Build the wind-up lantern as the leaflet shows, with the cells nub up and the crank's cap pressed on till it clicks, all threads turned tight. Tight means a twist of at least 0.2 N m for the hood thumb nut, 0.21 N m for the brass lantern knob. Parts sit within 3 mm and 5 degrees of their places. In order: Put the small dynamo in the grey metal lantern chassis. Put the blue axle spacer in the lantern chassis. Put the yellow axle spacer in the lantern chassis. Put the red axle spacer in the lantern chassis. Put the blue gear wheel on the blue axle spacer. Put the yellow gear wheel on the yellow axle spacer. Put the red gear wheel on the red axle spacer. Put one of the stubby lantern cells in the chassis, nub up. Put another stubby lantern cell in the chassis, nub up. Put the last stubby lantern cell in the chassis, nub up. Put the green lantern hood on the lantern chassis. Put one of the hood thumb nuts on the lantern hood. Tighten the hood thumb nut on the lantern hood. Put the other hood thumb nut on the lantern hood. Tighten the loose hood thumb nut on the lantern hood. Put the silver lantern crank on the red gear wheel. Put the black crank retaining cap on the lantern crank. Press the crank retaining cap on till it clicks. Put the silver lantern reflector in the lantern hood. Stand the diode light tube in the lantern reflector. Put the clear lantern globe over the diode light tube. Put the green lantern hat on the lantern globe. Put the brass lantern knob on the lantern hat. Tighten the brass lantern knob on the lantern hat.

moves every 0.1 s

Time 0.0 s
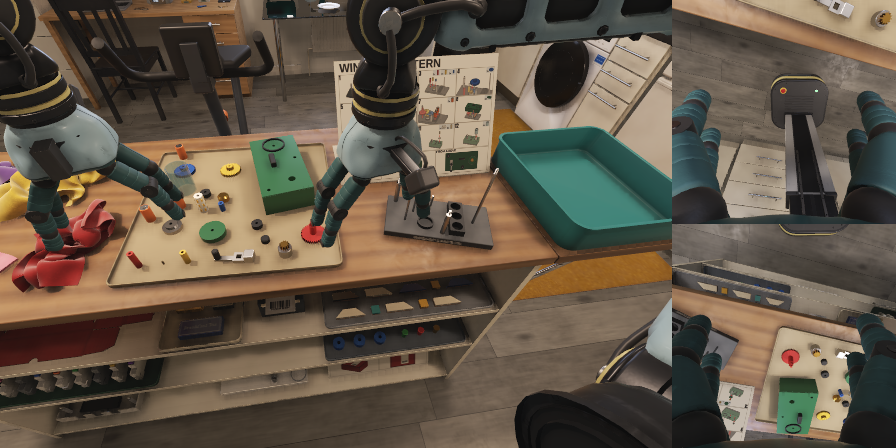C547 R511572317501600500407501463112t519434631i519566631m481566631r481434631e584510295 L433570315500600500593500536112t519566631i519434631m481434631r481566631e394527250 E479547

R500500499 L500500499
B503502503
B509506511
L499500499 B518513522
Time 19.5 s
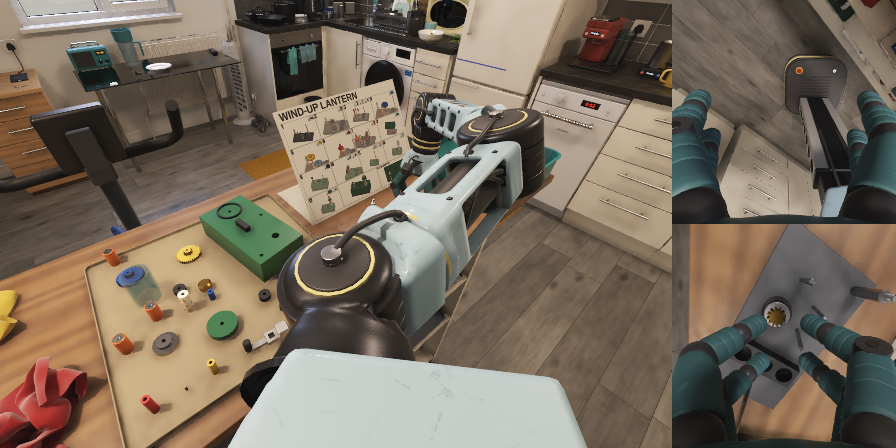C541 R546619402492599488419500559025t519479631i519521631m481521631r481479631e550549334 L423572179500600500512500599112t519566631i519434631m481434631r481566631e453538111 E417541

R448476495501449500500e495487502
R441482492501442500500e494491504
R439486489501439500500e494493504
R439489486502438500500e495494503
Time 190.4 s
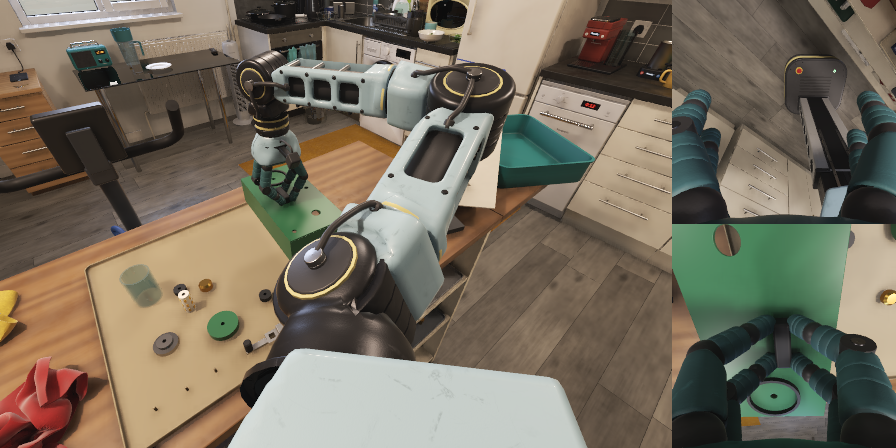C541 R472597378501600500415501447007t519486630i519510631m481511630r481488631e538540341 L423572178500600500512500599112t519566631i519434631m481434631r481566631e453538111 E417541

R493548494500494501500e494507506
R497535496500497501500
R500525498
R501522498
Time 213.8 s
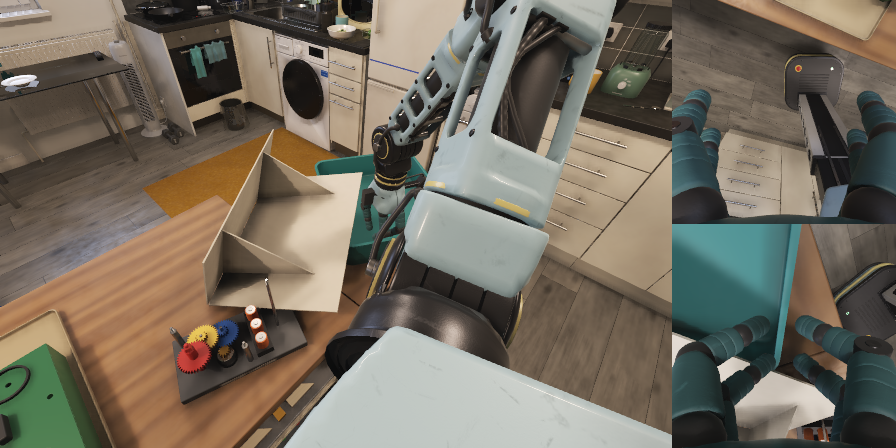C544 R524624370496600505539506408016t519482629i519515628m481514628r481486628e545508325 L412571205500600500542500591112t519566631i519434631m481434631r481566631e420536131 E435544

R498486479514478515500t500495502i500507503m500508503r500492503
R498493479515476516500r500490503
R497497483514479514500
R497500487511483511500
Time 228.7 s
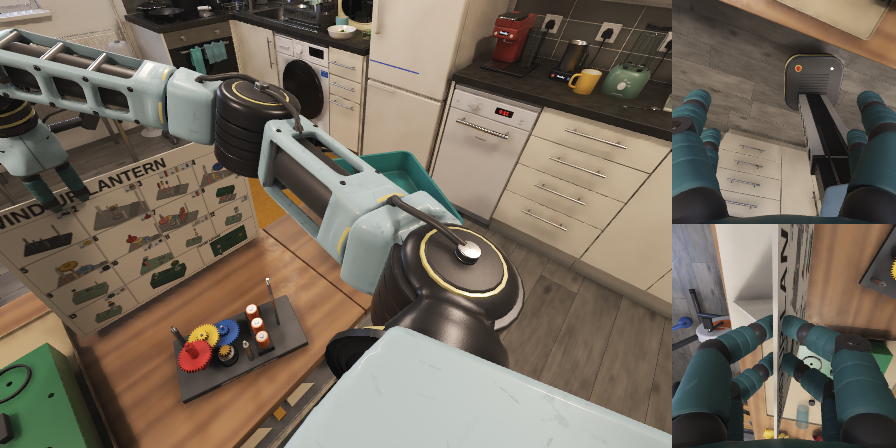C544 R396580342487598512572518433000t519492630i519504629m481503629r481491631e477546334 L413571205500600500542500591112t519566631i519434631m481434631r481566631e421537132 E435544

Ri500469478m500469479r500541464
R502499499
R502499499
hold
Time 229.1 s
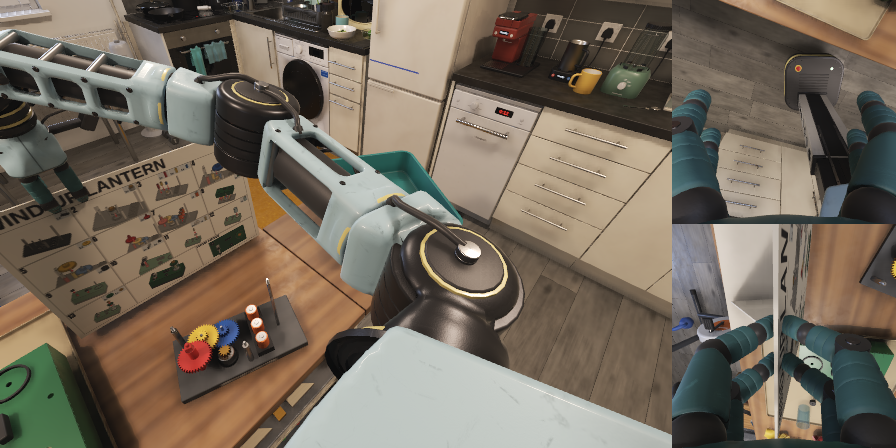C544 R395580342487598512571518432000t519492630i519505629m481503630r481491631e477546334 L413571205500600500542500591112t519566631i519434631m481434631r481566631e421537131 E435544

R504496498501500499500
R508492494
R512490491501499499500r500541462
R515492487502498499500
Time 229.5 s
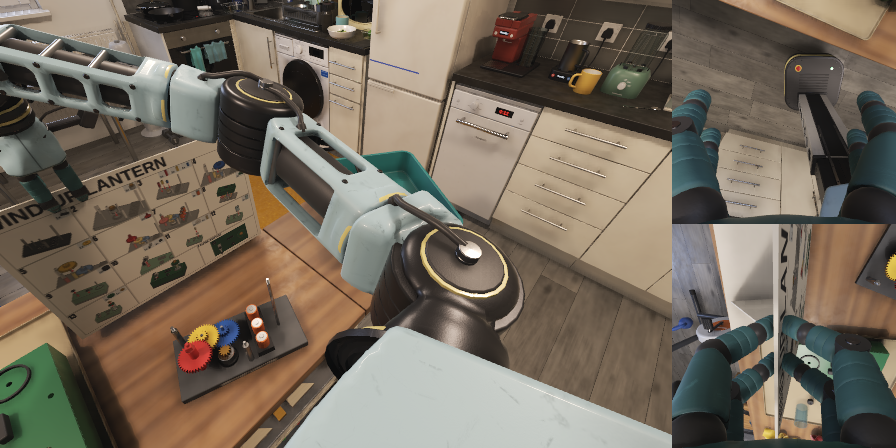C544 R397578341487598512572518432000t519492630i519505629m481504630r481491631e478546335 L413571205500600500542500591112t519566631i519434631m481434631r481566631e421537131 E435544

R518495486
R519499485r500540463
R518503485
R517507486
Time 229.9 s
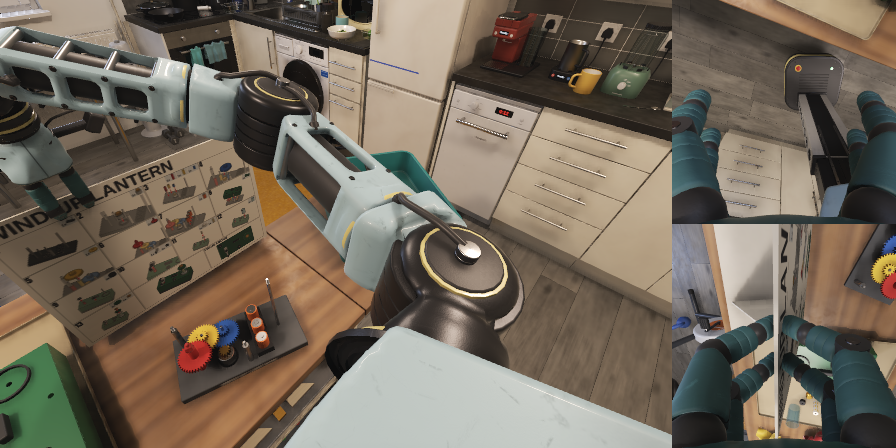C544 R403578336487598514573518434000t519492630i519505629m481504630r481491630e482546338 L413571205500600500542500591112t519566631i519434631m481434631r481566631e421537131 E435544

R515510488
R512513491500500499500
R508512494
hold
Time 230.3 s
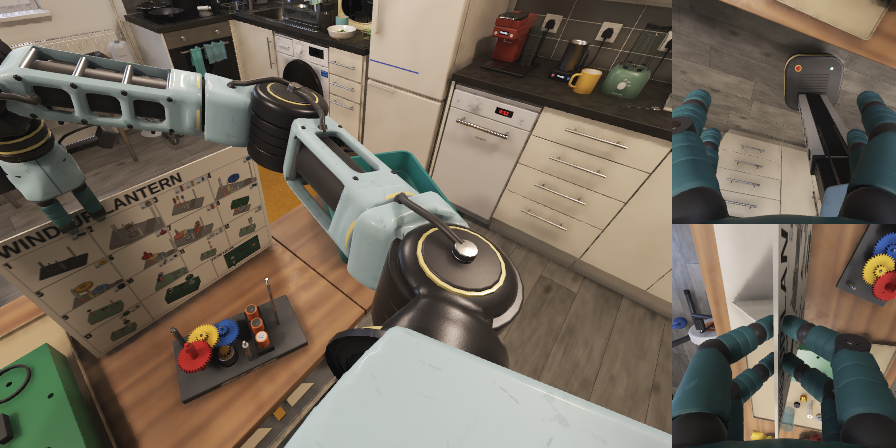C544 R406582333488598513573518434000t519492630i519505629m481504630r481491630e485549340 L413571205500600500542500591112t519566631i519434631m481434631r481566631e421537131 E435544

hold
hold
hold
hold
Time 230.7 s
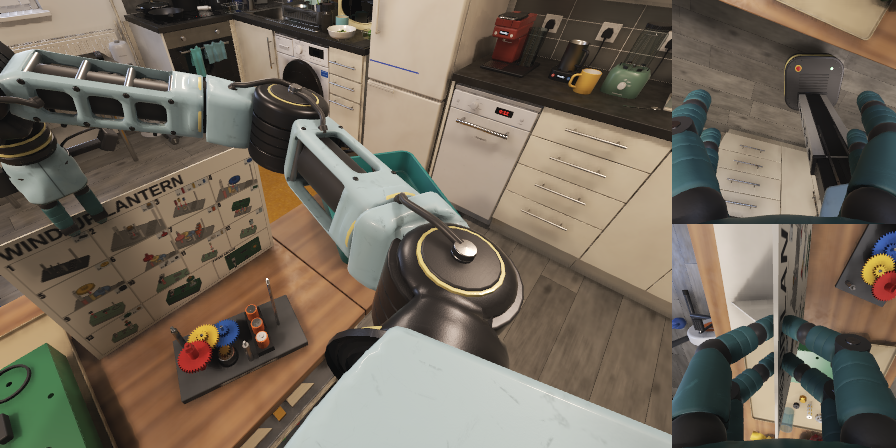C544 R406583333488598513573517433000t519492630i519505629m481504630r481491630e485549340 L413571205500600500542500591112t519566631i519434631m481434631r481566631e421537131 E435544

hold
hold
R502499500m501470480
hold
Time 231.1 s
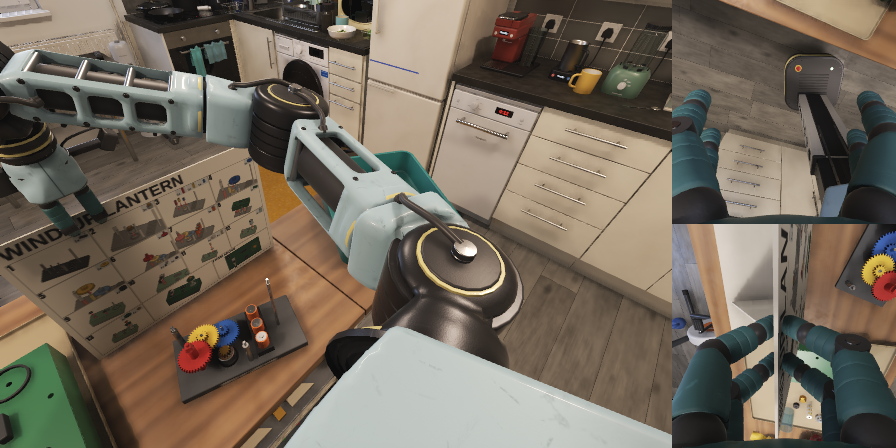C544 R406583333488598513573517433000t519492630i519505629m481504630r481491630e485549340 L413571205500600500542500591112t519566631i519434631m481434631r481566631e421537131 E435544

hold
hold
hold
R502500499
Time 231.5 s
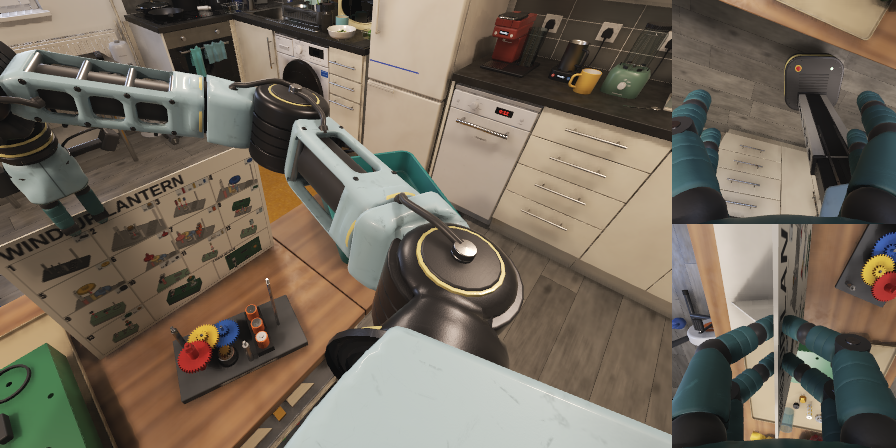C544 R406583333488598513573517433000t519492630i519505629m481504630r481491630e485549341 L413571205500600500542500591112t519566631i519434631m481434631r481566631e421537131 E435544

R501501499
R501502499t499525483m501470480r500541462
R501503499
R502503500
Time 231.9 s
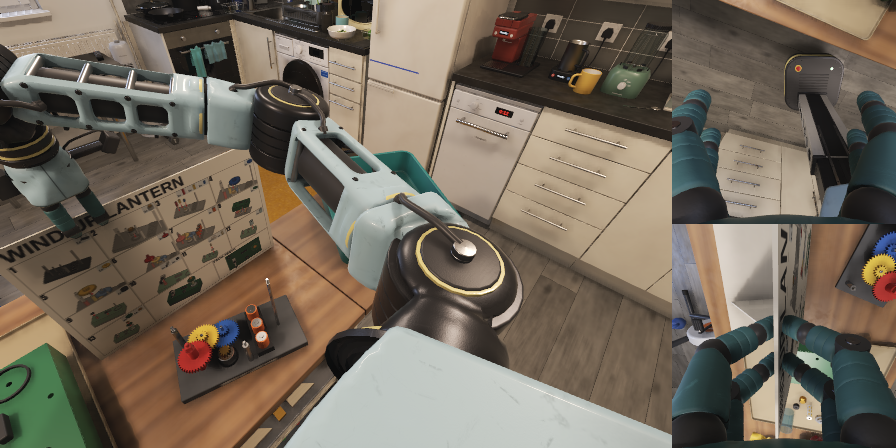C544 R406584333488598513573517433000t518492630i519505629m481504630r481492630e485550341 L413571205500600500542500591112t519566631i519434631m481434631r481566631e421537131 E435544

R502504500
hold
hold
Ri501470479
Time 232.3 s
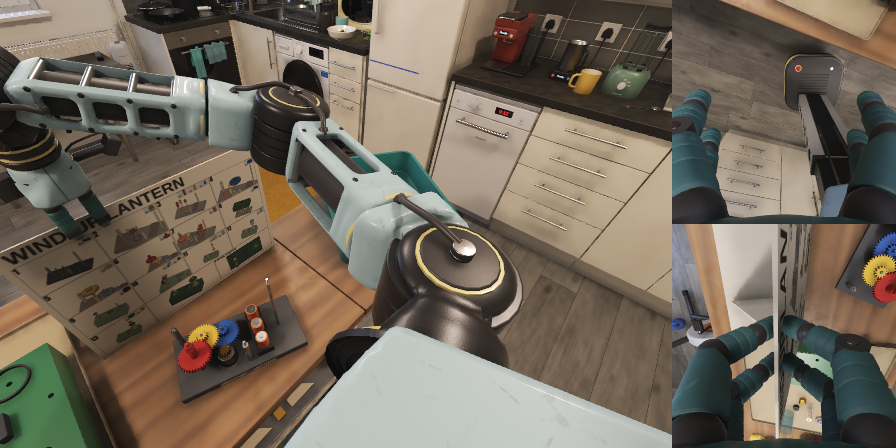C544 R406585334488598513573518434000t518492630i519505629m481504630r481492630e485550341 L413571205500600500542500591112t519566631i519434631m481434631r481566631e421537132 E435544

hold
hold
R495501506500500499500t500522487i501475485m501475486r500537468
R488502512t500519489i501479488m501480490r500534473
R483503517t500517490i501482490m501482491r500531477
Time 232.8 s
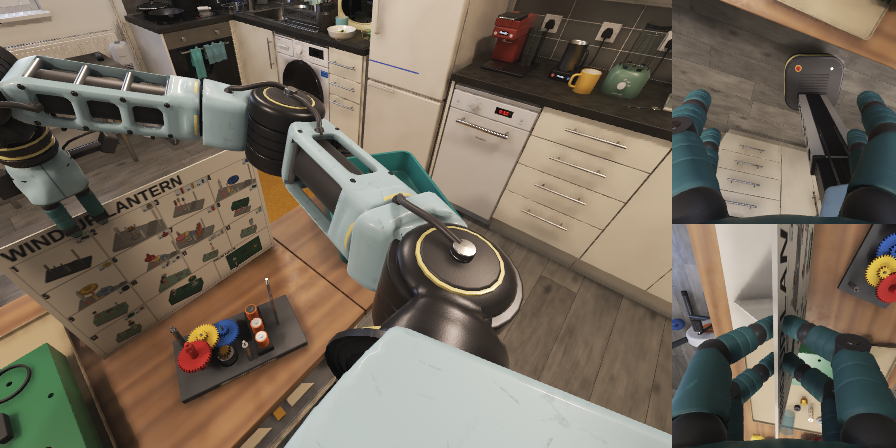C544 R404585336489599512573516433000t518492630i519505629m481504630r481491630e483550340 L413571205500600500542500591112t519566631i519434631m481434631r481566631e420537132 E435544

R481504519499501499500t500516491i501484492m500484492r500529480
R480505519t500515492i501486493m500485493r500527482
R480506519t500514493i501487495m500486494r500526484
R480507519500501500500t500513493i501488495r500525484
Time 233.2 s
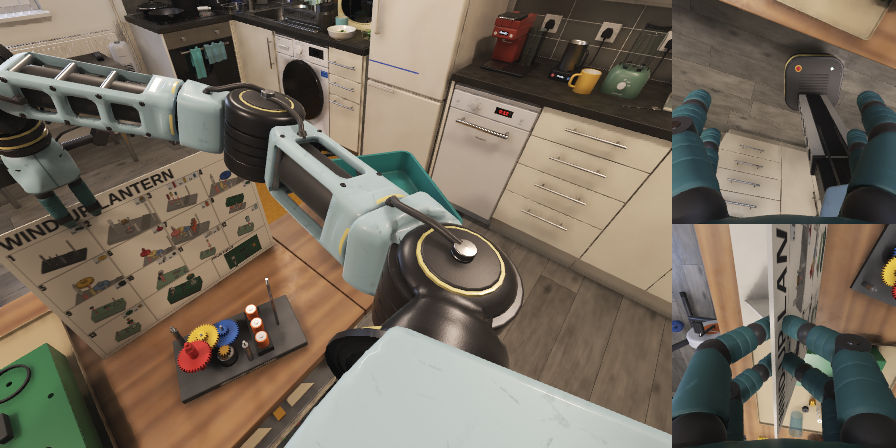C544 R398586341490599511573514433000t518492630i519505629m481505630r481491631e478549336 L413571205500600500542500591112t519566631i519434631m481434631r481566631e420537132 E435544

R480508519500501500500i500489495m500487494r500524485
R480509519500501500500t500513493i500490496m500487495
R480510518500500500500m500488495
R482510517500500500500i500491497r500524486
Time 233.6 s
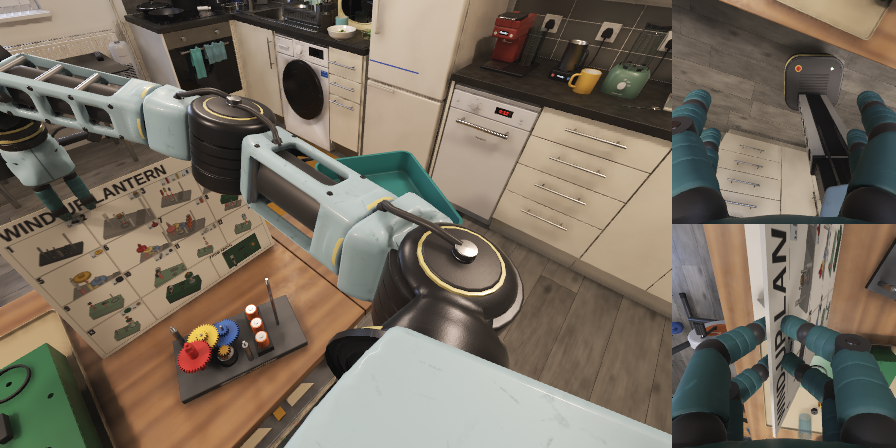C544 R391588348492599509572512432000t518490630i519505629m481504630r481490631e470548329 L413571205500600500542500591112t519566631i519434631m481434631r481566631e420537132 E435544

R485509514
R490507509
hold
hold
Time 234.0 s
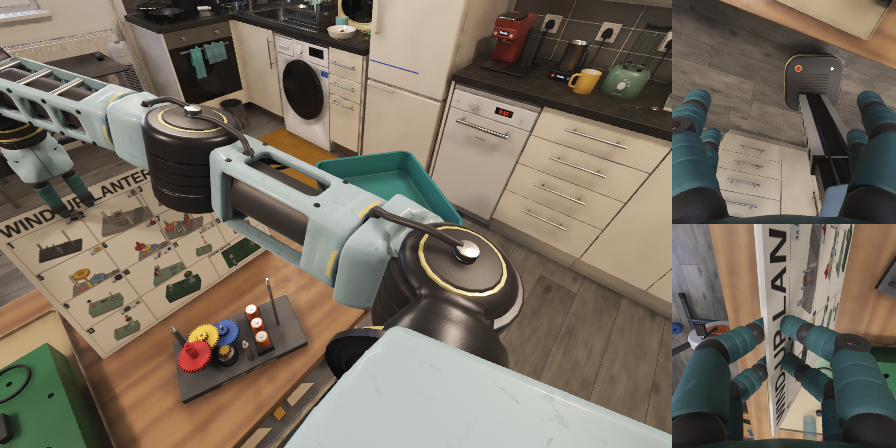C544 R388590351492599508572511432000t518490630i519504629m481504630r481490631e463547319 L413571205500600500542500591112t519566631i519434631m481434631r481566631e421537132 E435544

Ri500492497m500489496r500524486
hold
hold
R502499499501500500500
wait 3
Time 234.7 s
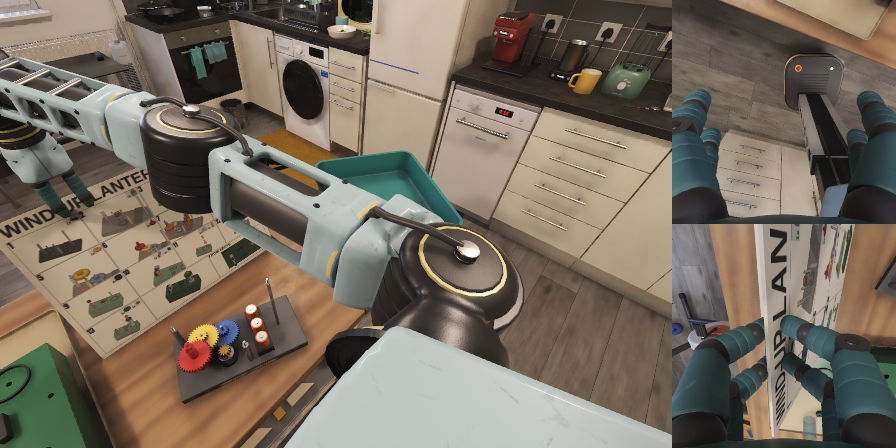C544 R388589351492599509573511432000t518490630i519505629m481504630r481490631e463547319 L413571205500600500542500591112t519566631i519434631m481434631r481566631e421537131 E435544

R503499499501500500500
hold
hold
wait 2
R503499499501500500500
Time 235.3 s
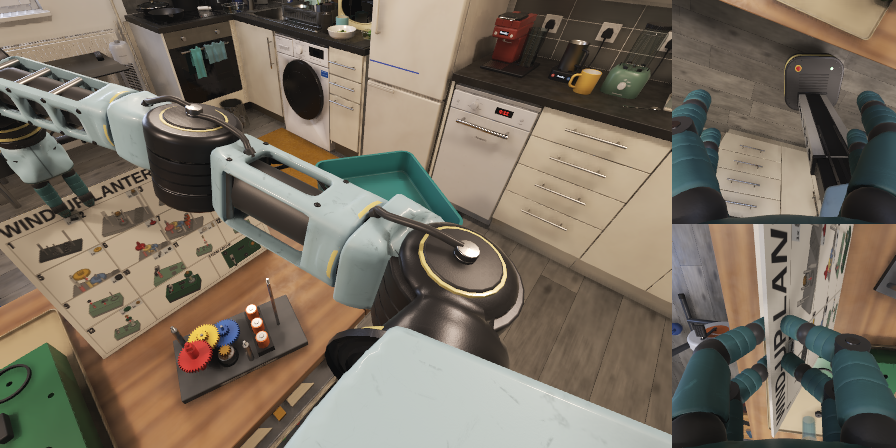C544 R388589351493599509573511432000t518490630i519505629m481504630r481490631e464547320 L413571205500600500542500591112t519566631i519434631m481434631r481566631e421537132 E435544

hold
hold
hold
R502500500500500501500t500513493i500493497m500490496r500521487
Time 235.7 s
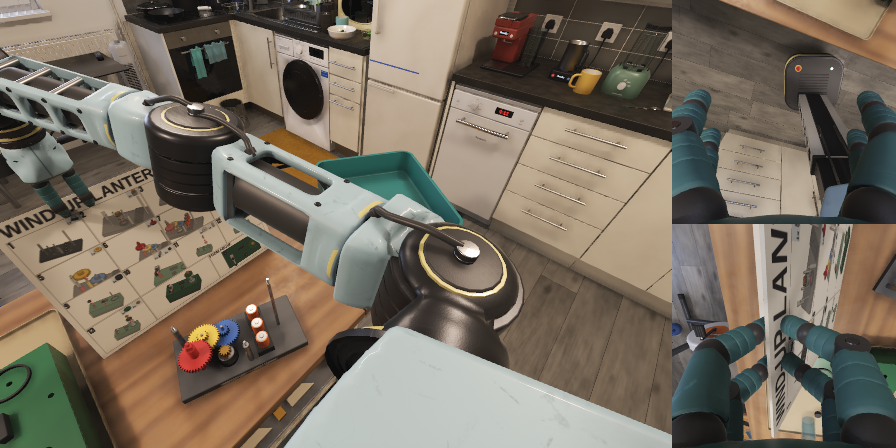C544 R388589350493599509573511432000t518490630i519505629m481504630r481490631e464547320 L413571205500600500542500591112t519566631i519434631m481434631r481566631e421537132 E435544

Rt500506497i500497499m500496498r500510495
Rt500499500i500501500m500501500r500499500
Rt500497500i500503500m500503500r500498500
Rt500496500i500505501m500505501r500496500
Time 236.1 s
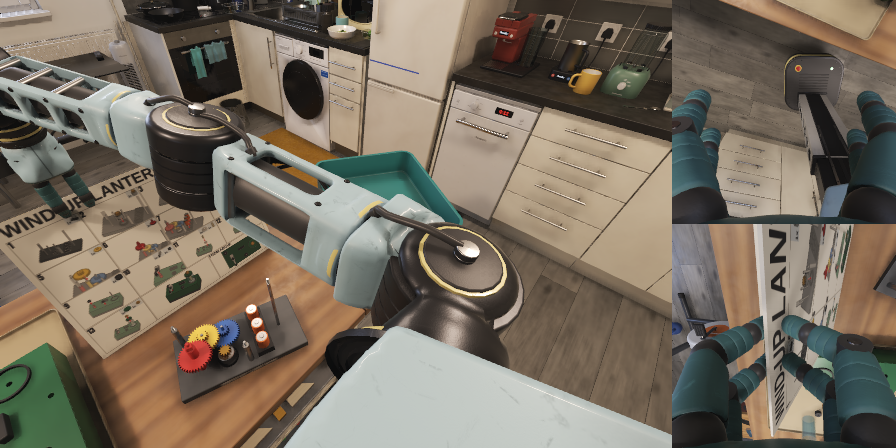C544 R388589351492599508573511432002t518487631i519506629m481506630r481487632e464547320 L413571205500600500542500591112t519566631i519434631m481434631r481566631e421537131 E435544

Rt500493500i500511501m500512501r500494499
Rt500493500i500510501m500512501r500494499
Rm500508500r500495499
Ri500506501m500505500r500495499
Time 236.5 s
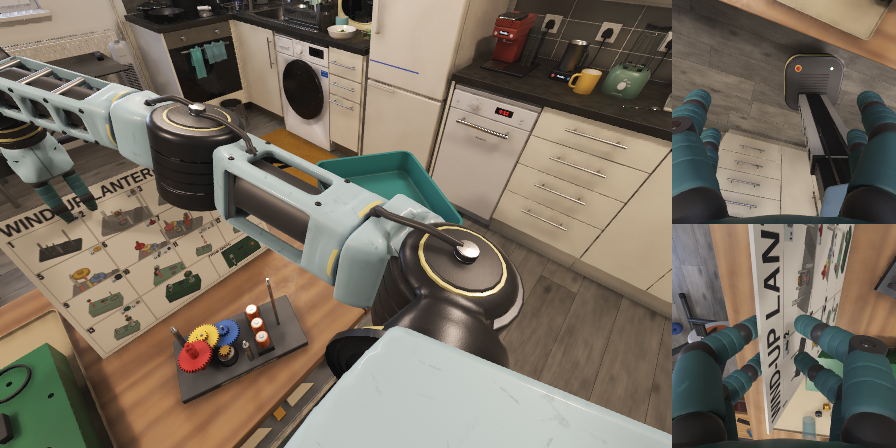C544 R388589351492599509573512432020t518480631i519516630m481517631r481480631e464547320 L413571205500600500542500591112t519566631i519434631m481434631r481566631e421537131 E435544

R502502499t500497500i500507501m500506500r500493499
R500506500500501501500
R500509500t500492500i500509500m500509500r500493500
R500509500t500495500i500504500m500504500r500499501
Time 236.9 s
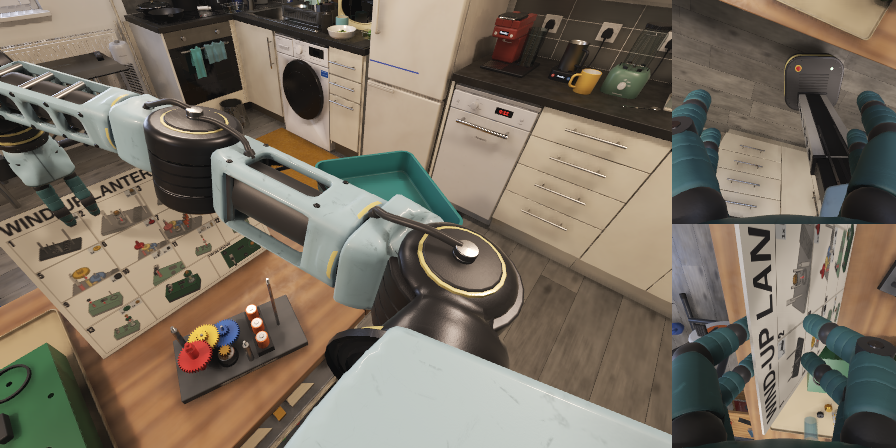C544 R388591351492599509572512432031t518475631i519523631m481523631r481474630e464547320 L413571205500600500542500591112t519566631i519434631m481434631r481566631e421537131 E435544

R502508499t500488500i500510500m500510500r500493501
R502506499t500493500i500504500m500504500r500498500
R503504499t500482499i500515500m500515500r500486500
Rt500481499i500521500m500521500r500479499
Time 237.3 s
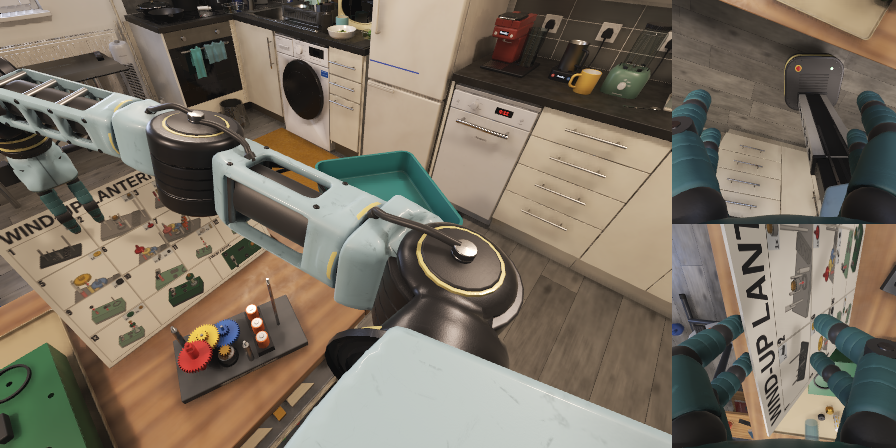C544 R387593351492599509572512432060t518459631i519535631m481535631r481465631e464549320 L413571205500600500542500591112t519566631i519434631m481434631r481566631e421537131 E435544

Rt500487500r500482500
hold
hold
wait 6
R503500499
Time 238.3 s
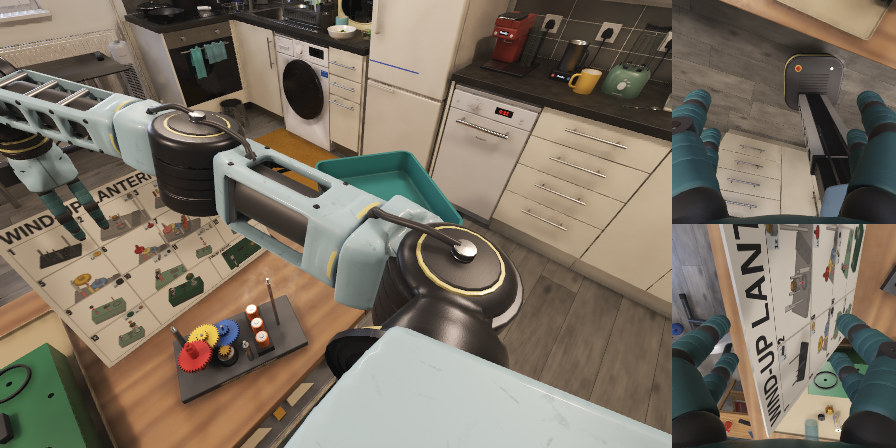C544 R387594351492599509572512432084t518450631i519550631m481550631r481450631e464549320 L413571205500600500542500591112t519566631i519434631m481434631r481566631e421537131 E435544

R504500499
hold
hold
hold
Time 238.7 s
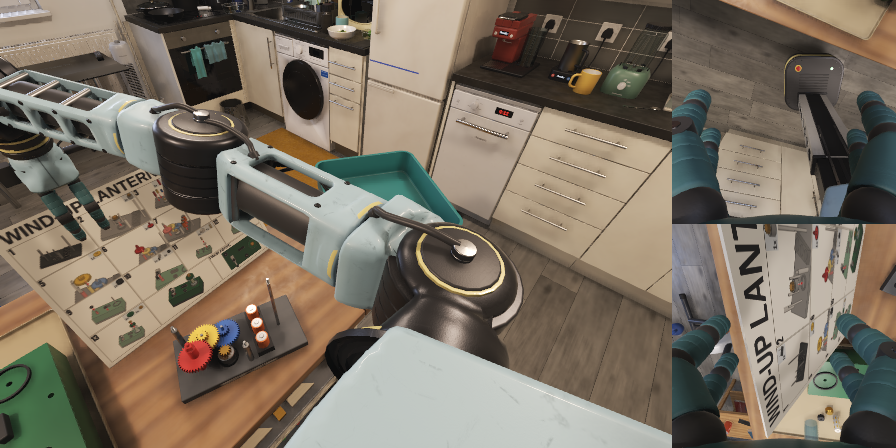C544 R388594351492599509572512432084t518450631i519550631m481550631r481450631e465549321 L413571205500600500542500591112t519566631i519434631m481434631r481566631e421537131 E435544

hold
R505483497
R510467493
R522454486
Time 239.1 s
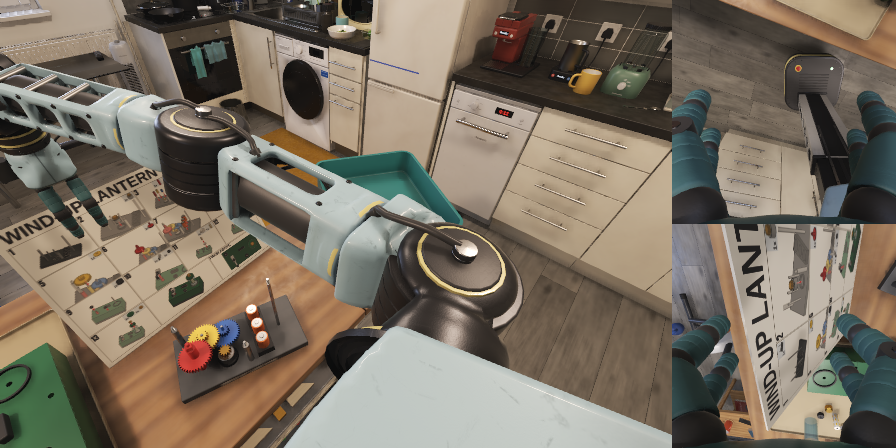C544 R388592351492599509572512432084t518450631i519550631m481550631r481450631e466547322 L413571205500600500542500591112t519566631i519434631m481434631r481566631e421537131 E435544

R536453478
R552461476499502500500
R564472477498506500500t500506500i500494500m500494500r500506500
R572484483498515500500t500512500i500488500m500488500r500512500e559503542
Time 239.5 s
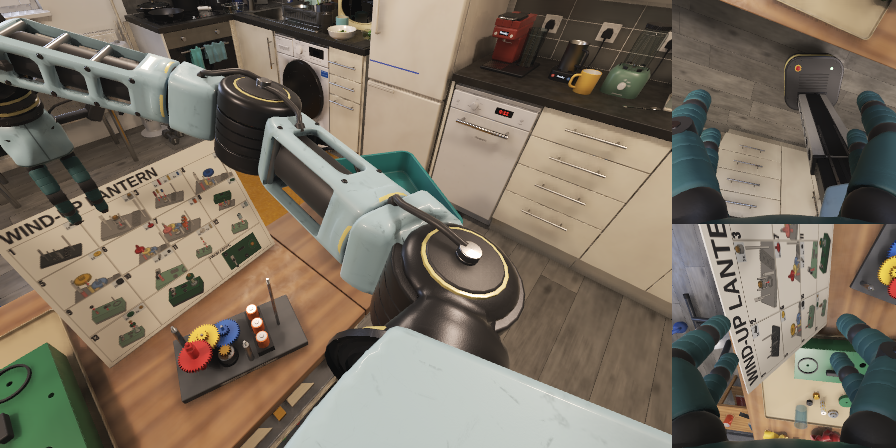C544 R398578344491599510571514431084t518450631i519550631m481550631r481450631e480545336 L413571205500600500542500591112t519566631i519434631m481434631r481566631e421537131 E435544

R575493490497525500500t500512500m500488500r500512500e562501536
R576500499496534499500t500512500i500489500m500488500r500512500
R575505506495541499500t500512500i500488500m500488500r500512500
R573509514494545499500t500511500i500488500m500488500r500512500
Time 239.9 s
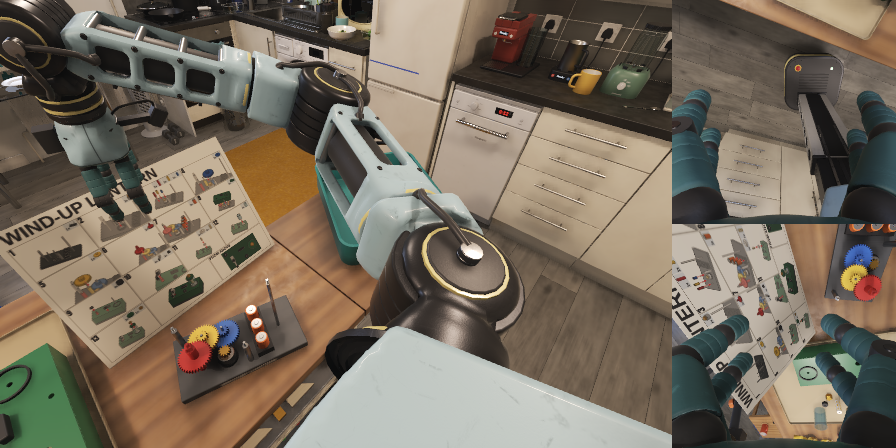C544 R424576342492599510545513412053t518467631i519535631m481535631r481465631e500547347 L413571205500600500542500591112t519566631i519434631m481434631r481566631e421537131 E435544

R572512521495548499500t500502500i500497500m500496500r500503500
R569514527495549499500t500507499i500490498m500490498r500510498
R567516532495549499500t500502499i500496499m500497499r500504499
R564518536495548500500t500507499i500489498m500490498r500511498
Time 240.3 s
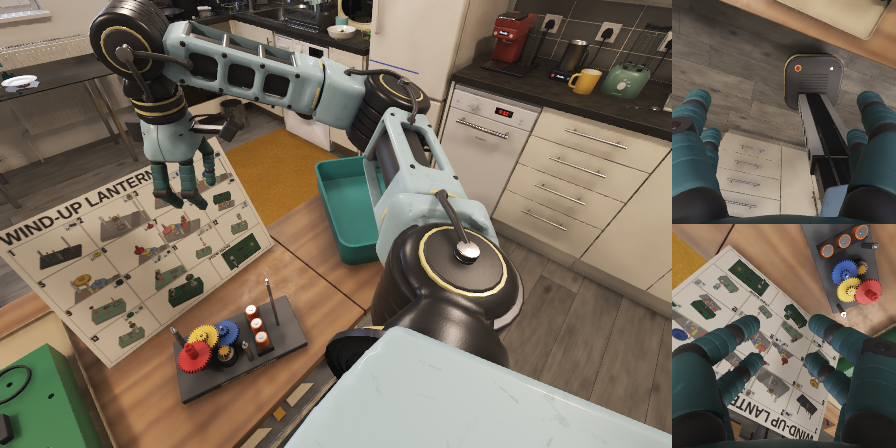C544 R446580349496600509494508401035t518474630i519526630m481525630r481475630e520550351 L412571205500600500542500591112t519566631i519434631m481434631r481566631e420537131 E435544

R562520539496547500500t500502500i500497500m500497500r500503500
R559522542496546500500t500499501i500502501m500502501r500498501
R556523544497544500500i500504501
R553525546497542500500
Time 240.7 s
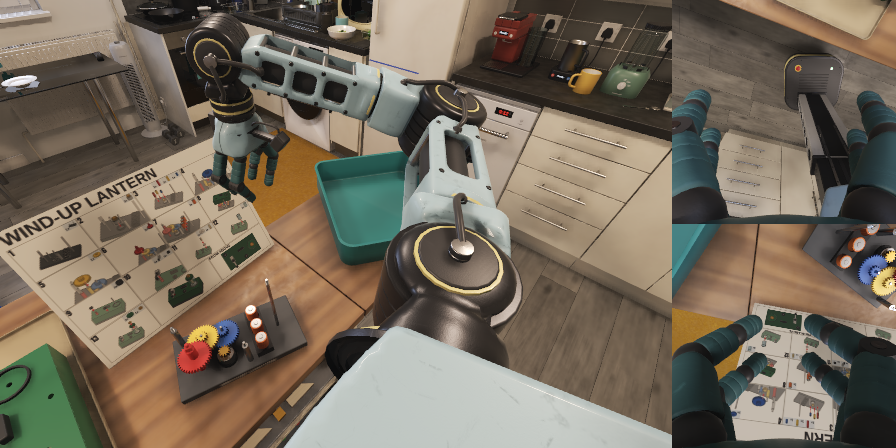C544 R462586361498600505451504413032t518475631i519524631m481524630r481477631e538553348 L412571205500600500542500591112t519566631i519434631m481434631r481566631e420537131 E435544

R551527547497540500500
R549530548498538500500
R547532548498535500500
R544535548499532500500
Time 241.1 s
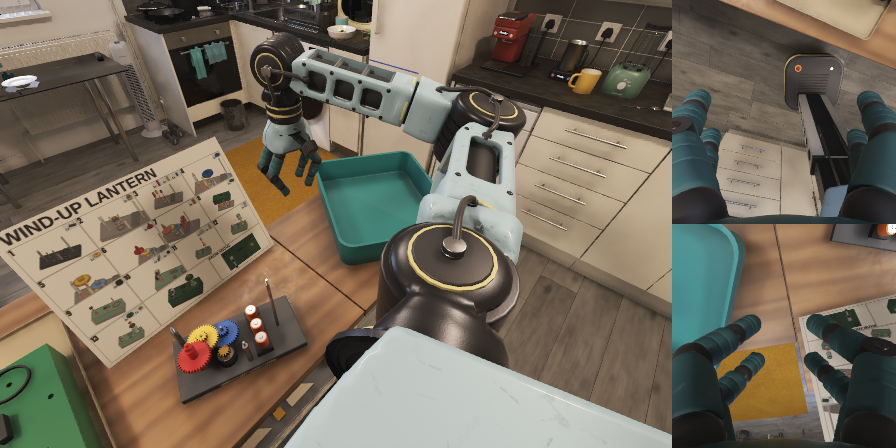C544 R480596378500600502416501446035t518474631i519526631m481526631r481474631e548554345 L412571205500600500542500591112t519566631i519434631m481434631r481566631e420537131 E435544

R541538548499528500500
R537543547499523500500
R533547544500518500500
R528551538
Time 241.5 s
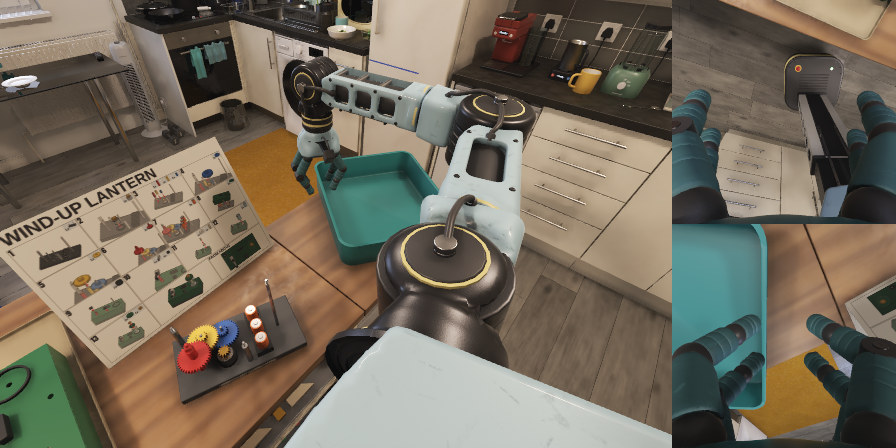C544 R492610393500600499404499472035t518474631i519526631m481526631r481474631e550554344 L412571205500600500542500591112t519566631i519434631m481434631r481566631e420537131 E435544

R522552530501506500500
R515546520
R508537511
R503523504
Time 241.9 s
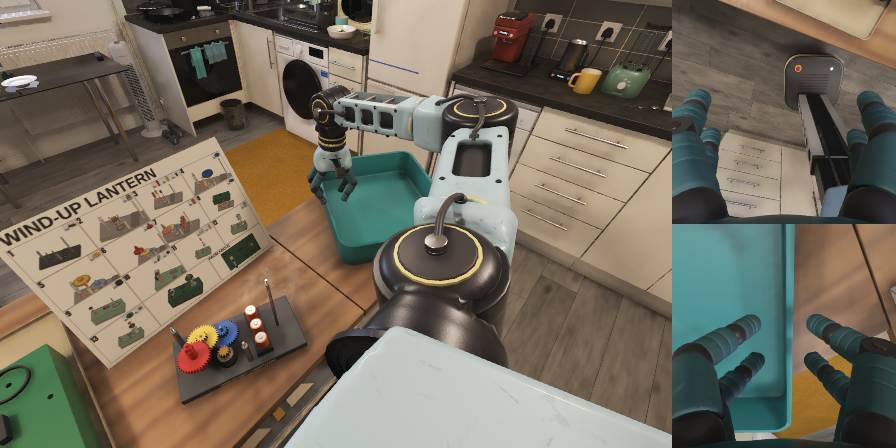C544 R498625401500600499403500477035t518474631i519526631m481526631r481474631e547555345 L412571205500600500542500591112t519566631i519434631m481434631r481566631e420537131 E435544

hold
R500503499501499500500
hold
hold
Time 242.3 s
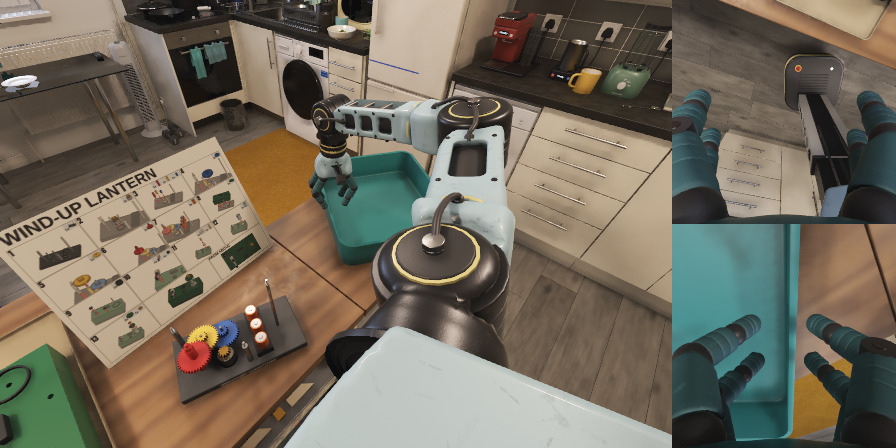C544 R498628402500600500403500477035t518474631i519526631m481526631r481474631e547556345 L412571205500600500542500591112t519566631i519434631m481434631r481566631e420537131 E435544

hold
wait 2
R498498498
hold
hold
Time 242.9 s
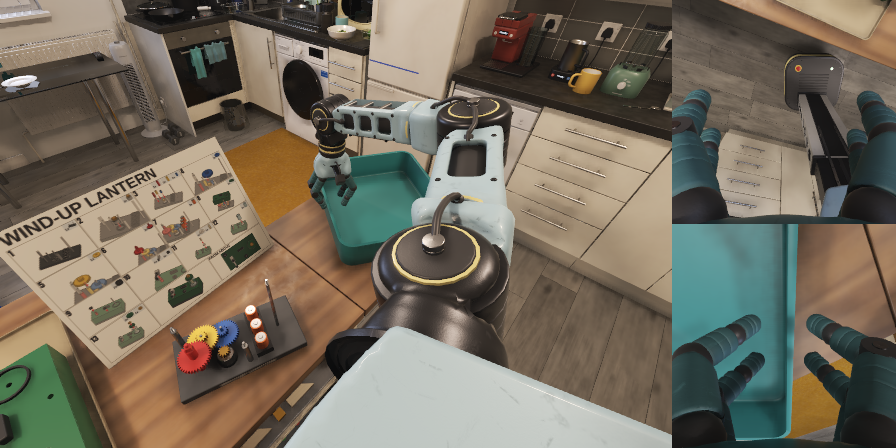C544 R498628402500600500403500477035t518474631i519526631m481526631r481474631e547556345 L412571205500600500542500591112t519566631i519434631m481434631r481566631e420537131 E435544

hold
hold
R499509498
R499519498
R499528498
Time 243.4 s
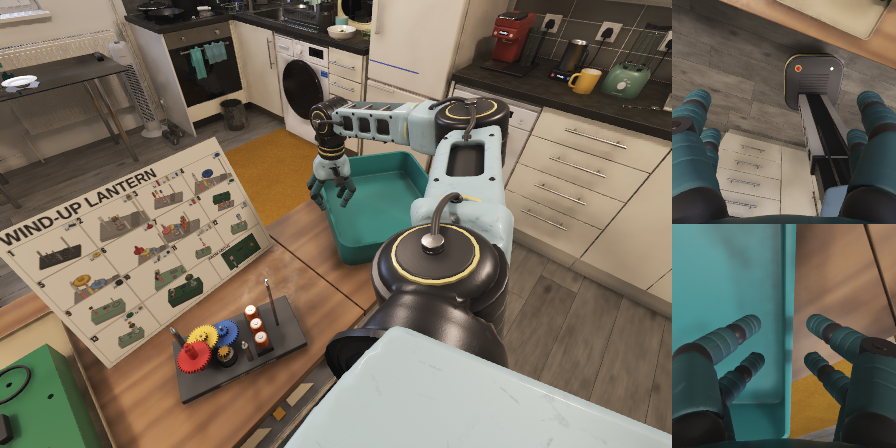C544 R497629402500600500403500477035t518474631i519526631m481526631r481474631e546556346 L412571205500600500542500591112t519566631i519434631m481434631r481566631e420537131 E435544

R499530498
R500528499
R500523498
R501515499
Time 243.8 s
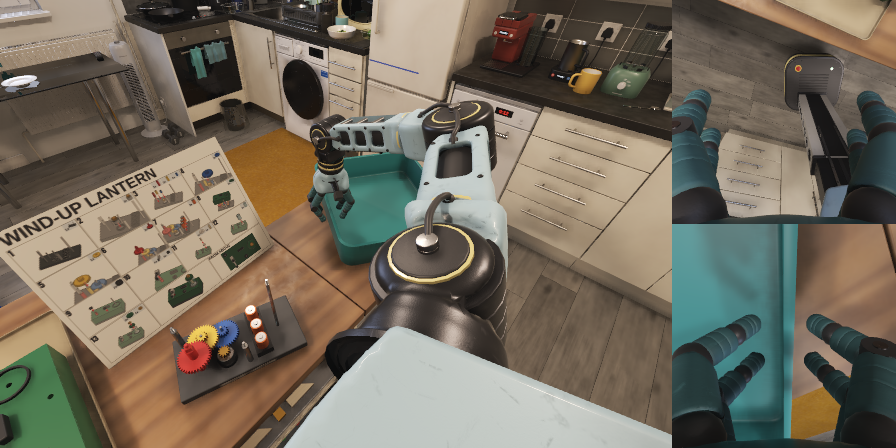C544 R497640401500600500403500477035t518474631i519526631m481526631r481474631e543558346 L412571205500600500542500591112t519566631i519434631m481434631r481566631e420537131 E435544

hold
hold
Rt500505500i500495500m500495500r500505500
hold
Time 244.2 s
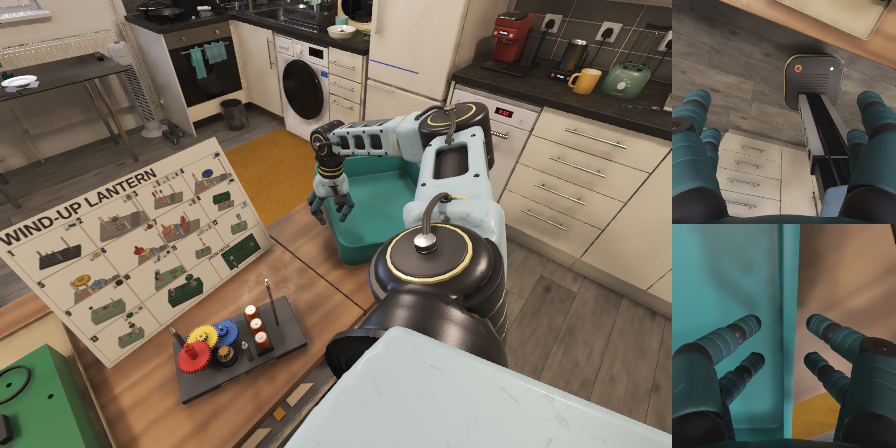C544 R497642401500600500403500477033t518475631i519525631m481525631r481475631e542558347 L412571205500600500542500591112t519566631i519434631m481434631r481566631e420537131 E435544

Rt500505500r500505500
Rt500505500i500495500m500495500r500505500
Rt500505500i500496500m500496500r500505500
Rt500505500i500496500m500496500r500505500
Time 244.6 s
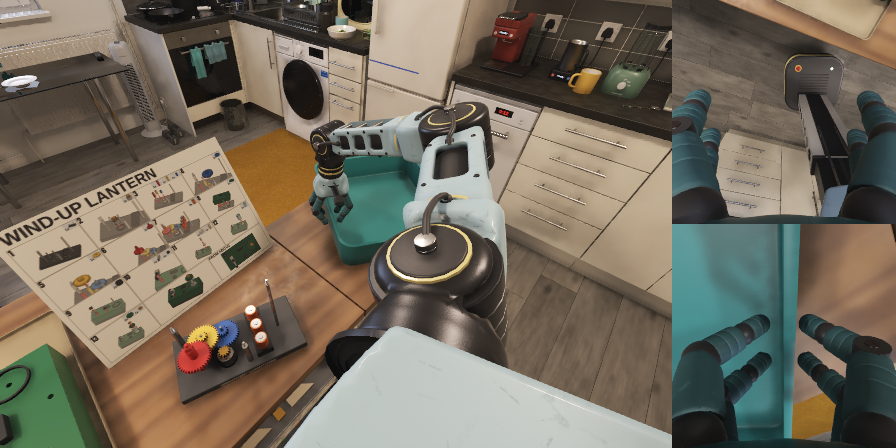C544 R497642401500600500403500477021t518482631i519519631m481519631r481481631e543558347 L412571205500600500542500591112t519566631i519434631m481434631r481566631e420537131 E435544

Rt500505500i500496500m500496500r500505500
Rt500505500i500496500m500496500r500505500
Rt500505500i500496500m500496500r500505500
Rt500505500i500496500m500496500r500505500
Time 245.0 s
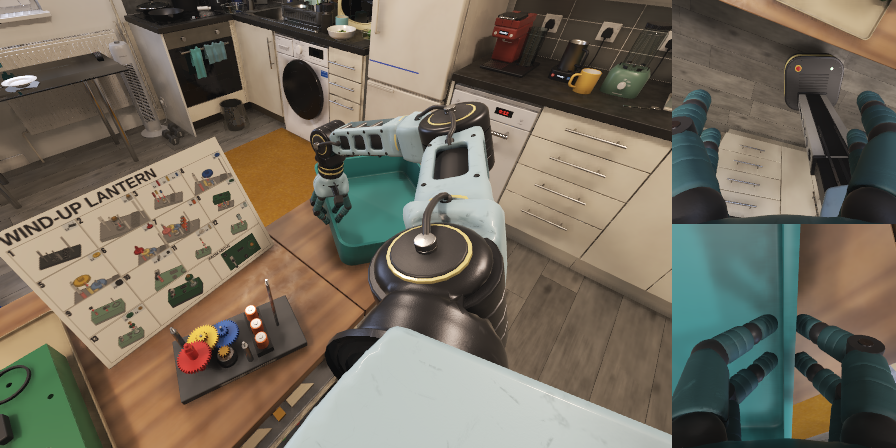C544 R497642401500600500403500477011t518488631i519515631m481515631r481486631e543558347 L412571205500600500542500591112t519566631i519434631m481434631r481566631e420537131 E435544

Rt500505500i500496500m500496500r500505500
Rt500505500i500496500m500496500r500505500
Rt500505500i500496500m500496500r500505500
Rt500501500i500496500m500496500r500505500
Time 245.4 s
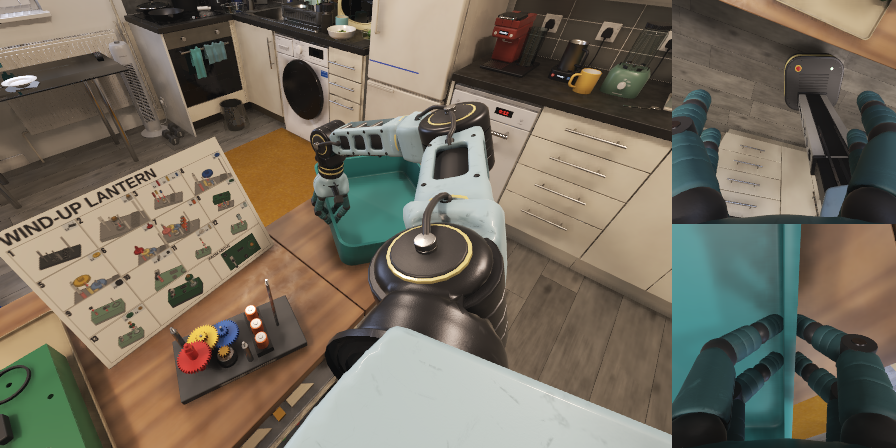C544 R497642402500600500403500477001t518493632i519510631m481511631r481492631e543558347 L412571205500600500542500591112t519566631i519434631m481434631r481566631e420537131 E435544

Ri500501500m500496500r500501500
Rt500508496i500491496m500492496r500509495
Rt500519490i500475486m500476486r500525484
Rt500528481i500463472m500464472r500537470
Rt500529480i500461468m500461468r500539467
Rt500528480i500461468
hold
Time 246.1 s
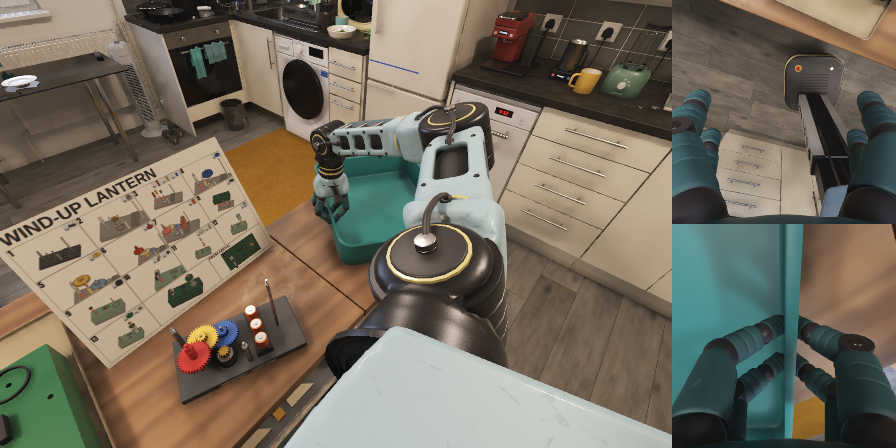C544 R497642401500600500403500477000t518496630i519508630m481508630r481496630e542558347 L412571205500600500542500591112t519566631i519434631m481434631r481566631e420537131 E435544

hold
Rt500527481
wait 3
R498498490500496500500
R496498481500492500500
R494498474500489500500
R494498471500488500500
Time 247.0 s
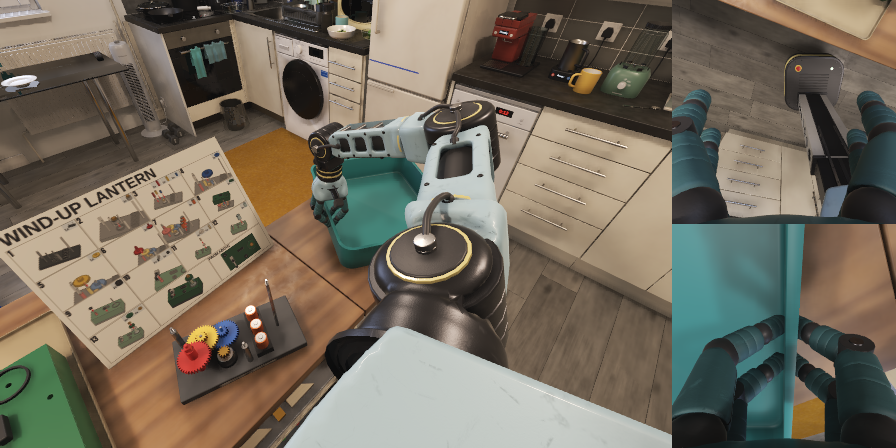C544 R496642397500600500404500470000t518496630i519508630m481508630r481496630e545557346 L412571205500600500542500591112t519566631i519434631m481434631r481566631e420537131 E435544

R495499471500487500500
R495499471500487500500e511498495
R495499472500486500500e511499495
R495498471500486500500e511500495
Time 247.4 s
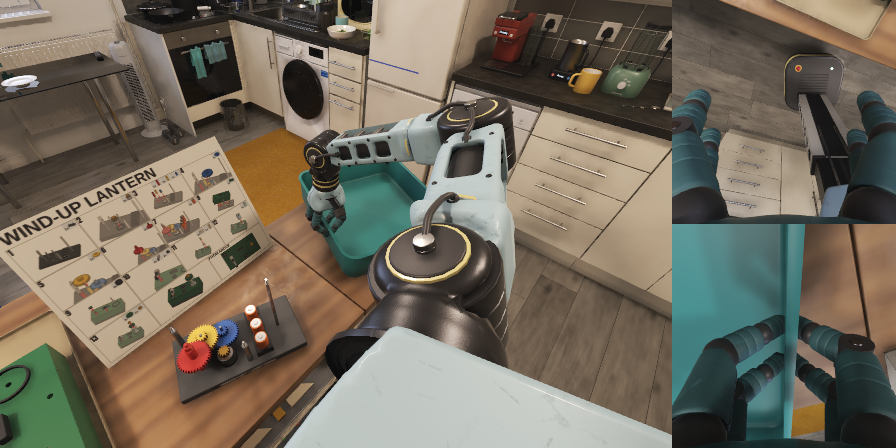C544 R494641389500600500410500457000t519496630i519508630m481508630r481495630e549556344 L412570205500600500542500591112t519566631i519434631m481434631r481566631e420536131 E435544

R495498471500486500500e510499495 Le499502501
R496498471500486500500e510498496
R497498471500485500500e509497497
R497498471499485500500e508497497
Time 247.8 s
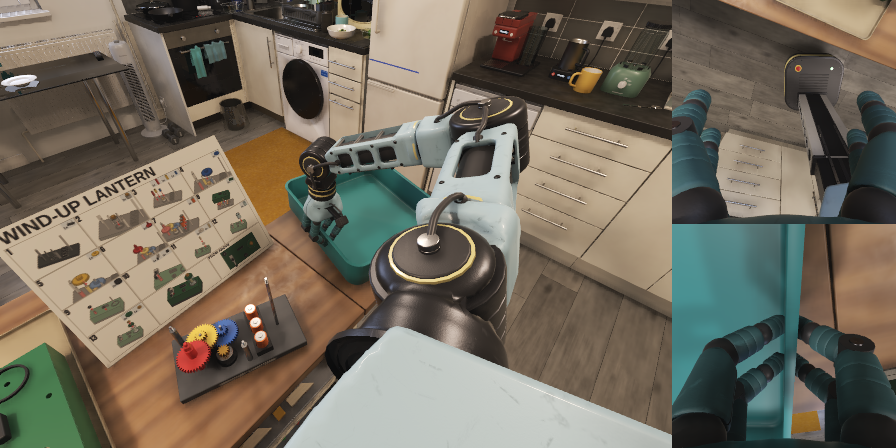C544 R493641381500600501416501446000t519496630i519508630m481508630r481495630e552555343 L412570205500600500542500591112t519566631i519434631m481434631r481566631e420536132 E435544

R497498471499484500500e508497496
R498499471499485500500e508499497
R499499473500485500500
R499499477500487500500
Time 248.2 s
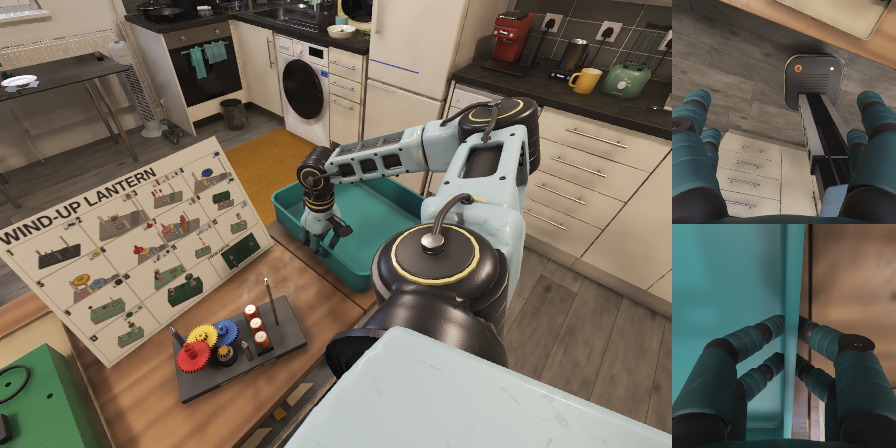C544 R492641372500600500426500433000t519496630i519508630m481508630r481495630e555554341 L412570205500600500542500591112t519566631i519434631m481434631r481566631e420537132 E435544

R499498484
R500498491
hold
hold
